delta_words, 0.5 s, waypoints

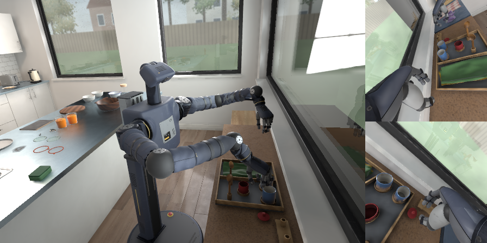R 273 597 755, -1 100 0, 98 1 -21, 25, tips 15 28 124, 23 68 125, 6 69 125, -10 40 66, -21 39 59. L 421 543 1162, 0 100 0, -25 0 97, 40, tips 15 -20 125, 24 -74 126, 6 -75 126, -10 -41 66, -21 -39 59. Base. Camera 768, -2 37 93, 100 7 0

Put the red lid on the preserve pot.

R right 27 down 88 near 25 cw 1 open 5t499496501i501501501m500501501r500500501l500500501 L right 0 tipaway 0 open 1t500500500i500500500m500500500r500500500l500500500 B500500500
